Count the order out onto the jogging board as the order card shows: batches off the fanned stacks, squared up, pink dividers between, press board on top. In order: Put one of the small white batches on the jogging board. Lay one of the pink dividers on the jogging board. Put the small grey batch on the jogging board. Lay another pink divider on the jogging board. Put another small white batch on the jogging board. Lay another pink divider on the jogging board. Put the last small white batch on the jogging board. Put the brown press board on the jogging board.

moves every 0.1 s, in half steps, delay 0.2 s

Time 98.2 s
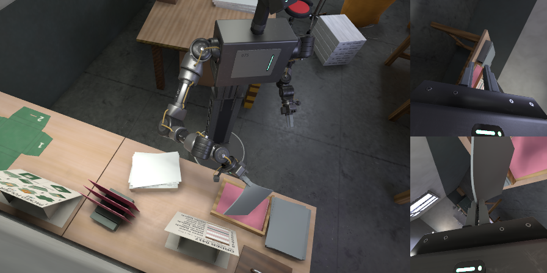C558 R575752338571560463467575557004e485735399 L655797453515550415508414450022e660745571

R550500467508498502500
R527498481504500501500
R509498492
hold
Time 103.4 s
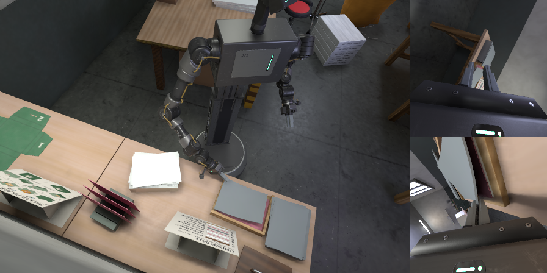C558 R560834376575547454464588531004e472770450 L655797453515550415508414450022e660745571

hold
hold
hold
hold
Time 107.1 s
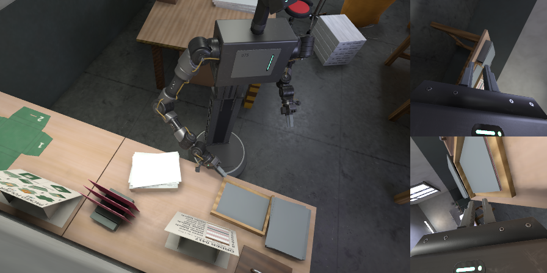C558 R553818378573546449467589532018e460766457 L655797453515550415508413451022e660745571

hold
hold
R493498508501504498504 L503502497499504497503
R484492518501508496500 L507504492500508494500
R467484538502516494500 L515508486500514487500
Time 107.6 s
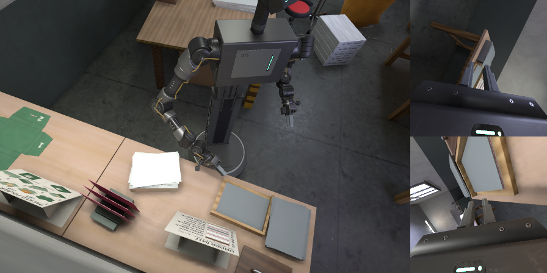C558 R553817378573546449467589532018e460766457 L655797453515550415508413451022e661745571

R452474552502524492500 L519510481499520483500
R439470569503530490500 L523510480498526479500
R430464577502536492500 L521508479497528476500
R427466580503538497500 L521506479498528474500
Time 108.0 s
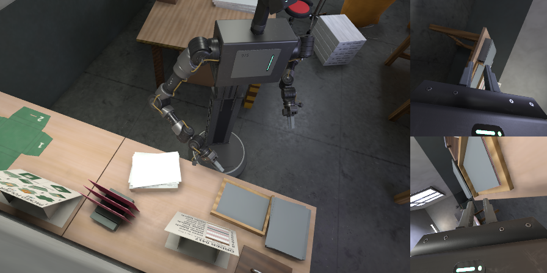C558 R546813387568544441475589537022e453764472 L658798450510548413495413451025e670745567

R426466578503538499500 L519502481499528475500
R425468573501538503500 L520502483499530475500
R423468573500538506500 L518500483499530475500
R423470574499536510500 L517502484499530475500
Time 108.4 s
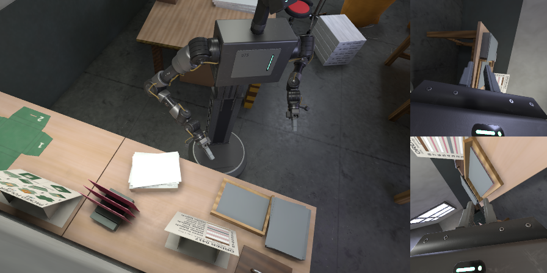C558 R531806402552544427487589544022e447758495 L662799446501546411470416455025e682743562

R422472576500536513500 L519500485499528477500
R428474572502532515500 L517500484498526479500
R438478567502528515500 L517500484500524481500
R454484548500520513500 L512500487500518485500
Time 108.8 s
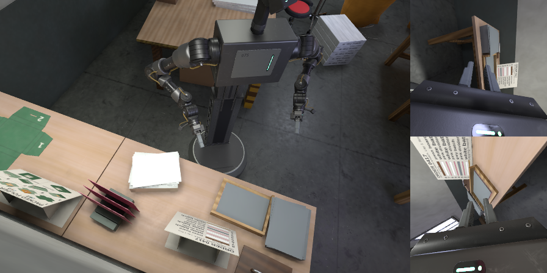C558 R516800417530547417492588547022e449750518 L665799443491546412448422465025e693739556

R471490533501514509500 L509500492499512489500
R485496514 L503500497
hold
hold
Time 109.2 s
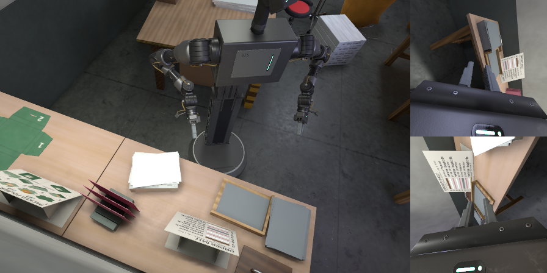C558 R508797426516550415491587549022e453745528 L668800440485547413437428472025e698736552

R500500500
hold
hold
hold
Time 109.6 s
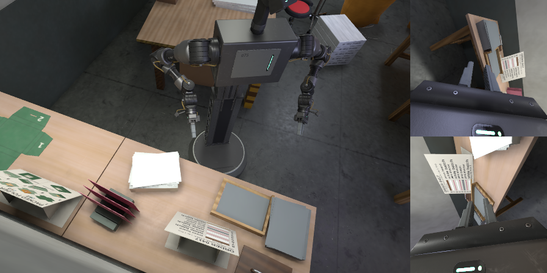C558 R507797427515550415491587549022e453745528 L668799440485546413437428472025e698736552

R499500502
hold
hold
R502500501
hold
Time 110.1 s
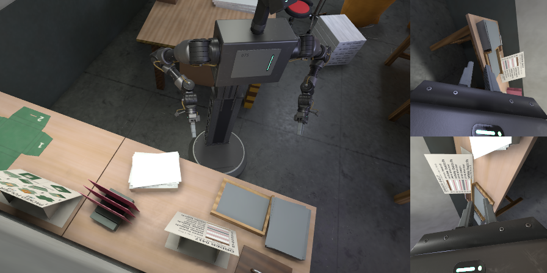C558 R507797427515550415491587549022e453745528 L668799440486546413437428472025e698736553

hold
B497500496
B487500484
B473501466
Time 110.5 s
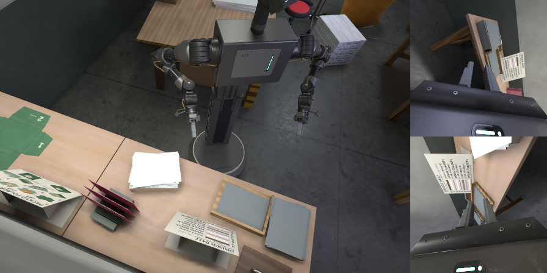C558 R507797427515550415492587549022e453745529 L668800440485547413437428472025e698736553

R498498508 L499496504 B459502448
R496498513 B450503436
L498496508500502500500 B444503431
L499500502 B443504429
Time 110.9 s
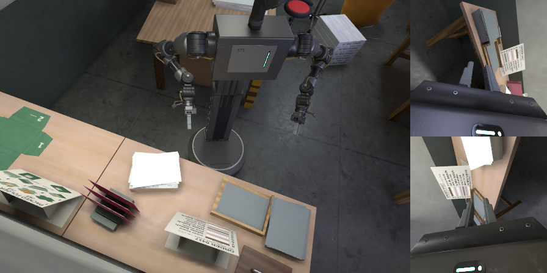C558 R496797450504550414498586550022e455745558 L657799442474547415434428480025e701737550

B447503434
B455503444
B465502458
R499500496 B479501475
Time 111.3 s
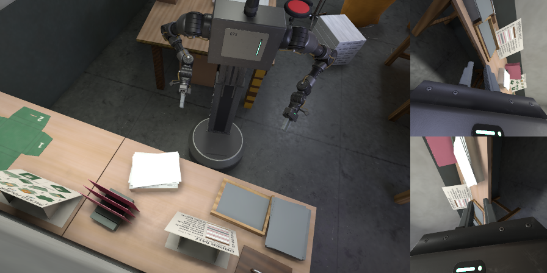C558 R484797491487550414508587549022e465745600 L640799450457547423431428495025e706736545

L501502496 B492500491
R499502489 B499500491
B501500480
B501500466
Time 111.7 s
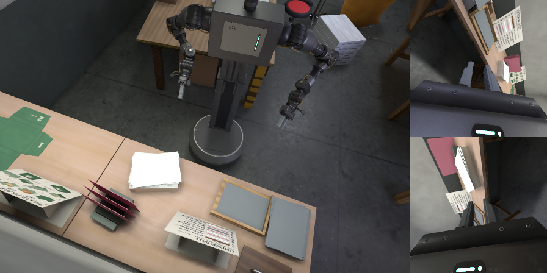C558 R483797497484550415510587549022e469745610 L637799451454547424431428497025e707736544

R500498506 L499498504 B501500454
B500500444
R499500504 B500500435
L499500497 B500500428
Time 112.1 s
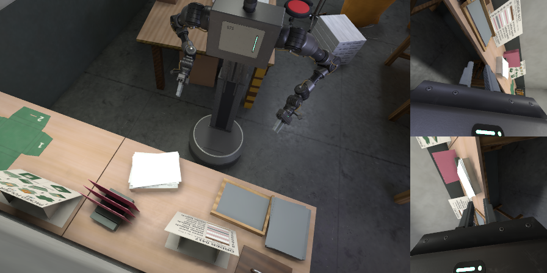C558 R476797509472550418517587547022e477745622 L623799442444547432431428507025e705736527

B500500422
B500500419
R499500502500502500500 B500500417
L497500501 B500500418
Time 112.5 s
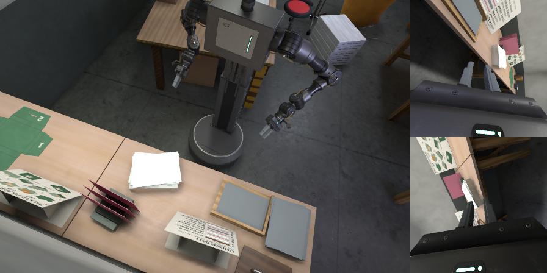C558 R471797528456550425526586543022e495745640 L601799433432547444434428520025e697736498

B500500418
B500500423
B500500428
L502500501 B500500436
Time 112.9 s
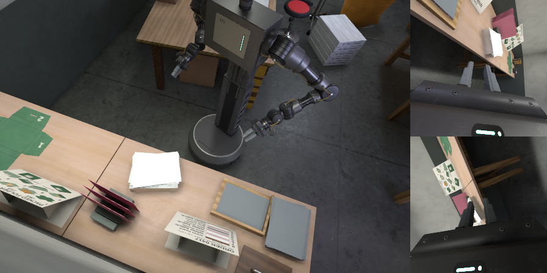C558 R469797551440550438535586536022e519745654 L574799429421547461440428534025e683736470

B500500446
R500500500 B500500455
B500500466
B500500479
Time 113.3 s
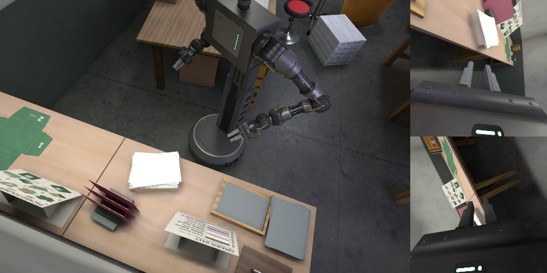C558 R470797567431550448540586530022e537745661 L555799430416547474447428544025e669736453

R499500497 L503500499 B500500491
R499500497500498500500 B505500496
B515500497
B526500493
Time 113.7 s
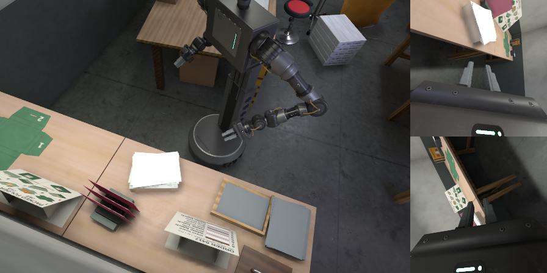C558 R471797571429550451541587528022e541746662 L550799430415547478448428546025e664736449

L493502496 B537500490
B547500486
B555499484
B561499482
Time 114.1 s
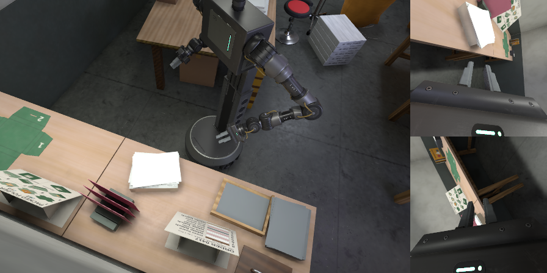C558 R460797565428550452542587527022e532745655 L536799423414547480450428547025e651736439

R500500500 B566499481
B570499482
B572499479
B572499480
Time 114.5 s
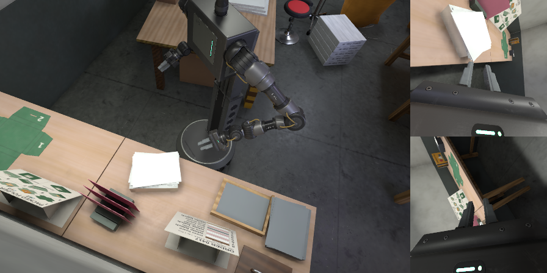C558 R439797556425550456543587525022e515745642 L507799410413547484452428550025e622736420

B570499480
B566499481
B561499482
B552499485
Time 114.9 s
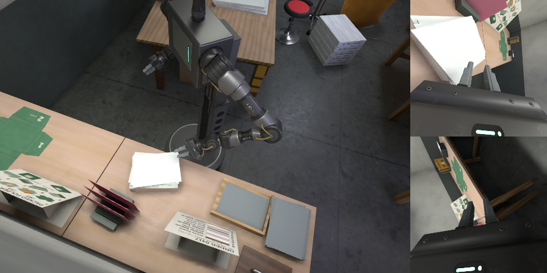C558 R415797547423550460545586523022e497745629 L475800398412547489455428552025e591736401

B544499488
B535500491
B524500495
B513500497
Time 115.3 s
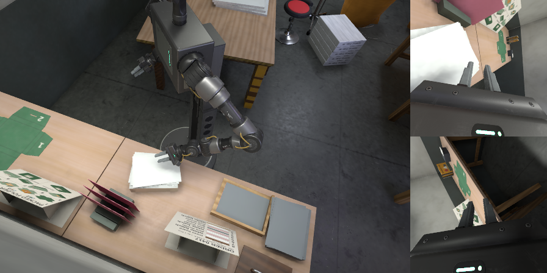C558 R400797543422550463546586521022e484745621 L454800391412547493457428554025e570736390

hold
hold
hold
hold
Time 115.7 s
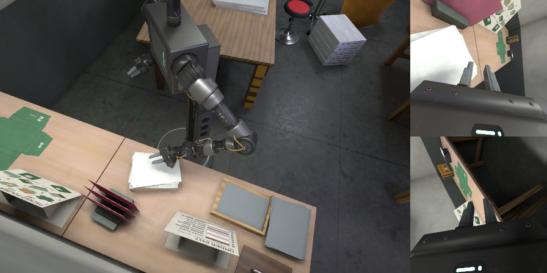C558 R398797542421550464546587521022e482745620 L451799390412547493457428554025e566736388

L496500499500498500500
hold
L500500500
hold
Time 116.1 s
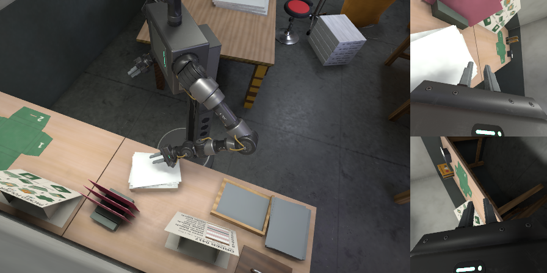C558 R397797542422550464546586521022e482745620 L450799390412547492457428554025e567736389

hold
L500500500
L498500499
L495500496498504499500
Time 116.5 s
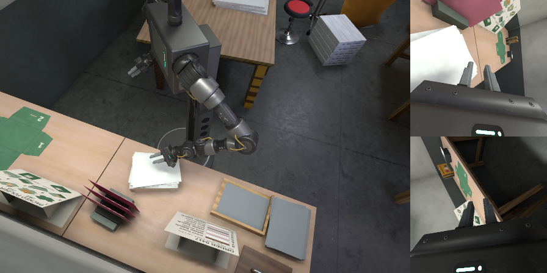C558 R397797542421550464546587521022e482745620 L451799390412547492457428554025e567736389

L492500491494508498500
L486500483488516498500
L479498475484522497500
L471494466480528496500
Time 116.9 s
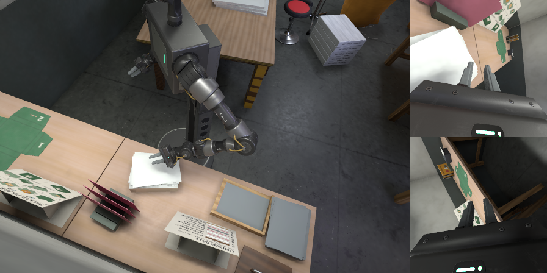C558 R397797542421550464546587521022e482745620 L449799388412547495459430559025e565735385

L468490461478530495500
L467486458478530497500
L466484454478530497500
L465480450476530495500
